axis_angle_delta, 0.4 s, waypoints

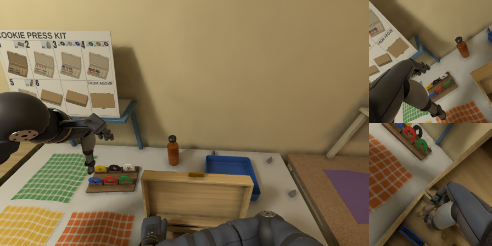R 306 113 65, 0 0 -100, 99 17 0, 8, tips 15 31 124, 15 64 125, 6 45 62, -10 43 56, -22 42 51. L 427 242 354, 0 0 -100, -100 0 0, 96, tips 15 12 123, 21 -106 124, 4 -106 125, -12 -107 122, -28 -104 102. Base. Head 1 38. Camera 136 2 688, 79 2 -62, 3 -100 0

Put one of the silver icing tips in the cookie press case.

right position: 0.0 0.0 -0.3; rotation: 0.86 -0.07 0.50 0.1; gripper: 0.0; thumb: 0.1 1.6 -0.5; index: 0.2 -1.6 -0.6; middle: 0.0 0.0 0.0; ring: 0.0 0.0 0.0; little: 0.1 -0.1 0.0
left position: 0.0 0.0 0.0
